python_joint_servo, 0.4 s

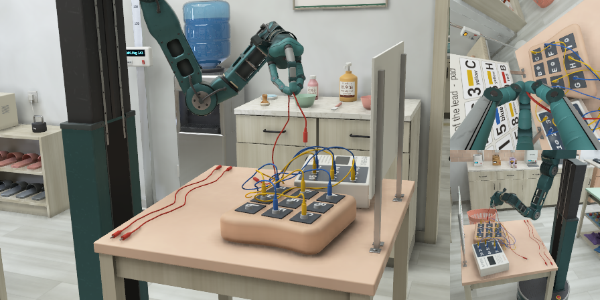R joints -25 15 121 -82 -90 -136, 488 -41 338, 35 -61 -71, -37 61 -70, 0, tips 0 -7 154, 6 3 154, -7 4 155. Torso joints 794. Base. Camera 912 -1449 552, -39 89 -24, 92 39 -4
arm.servo_j([-0.442, 0.269, 2.103, -1.439, -1.575, -2.382])
arm.gripper.move(0.000)
arm.move_thumb(0.000, -0.007, 0.154)
arm.move_index(0.006, 0.003, 0.154)
arm.move_middle(-0.007, 0.004, 0.155)
torso.move(0.794)
base.move(0.000, 0.000, 0.000)

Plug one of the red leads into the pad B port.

arm.servo_j([-0.450, 0.112, 2.232, -1.607, -1.680, -2.354])
arm.gripper.move(0.014)
arm.move_thumb(0.000, 0.010, 0.144)
arm.move_index(-0.015, -0.009, 0.140)
arm.move_middle(0.016, -0.009, 0.140)
